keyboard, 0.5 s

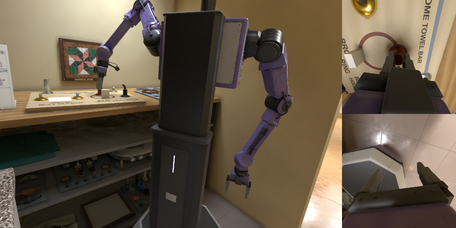R 414 661 844, 0 100 0, 90 0 -43, 94. L -427 160 1088, -17 98 -7, -39 -1 92, 29. Base. Camera 1082, 2 27 96, 100 -7 0

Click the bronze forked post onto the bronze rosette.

L> a1 r9 w1 x10
